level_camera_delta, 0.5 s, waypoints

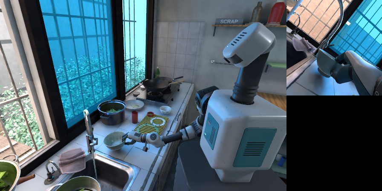R -116 739 844, -62 76 21, -72 -65 24, 0, tips 16 41 122, 24 57 124, 6 57 124, -10 43 56, -22 42 51. Base. Camera 819, 1 41 91, 100 -2 0

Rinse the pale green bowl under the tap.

R494481473500481500499t501511495i498494498m499494497r500500500l501499500 B500500500
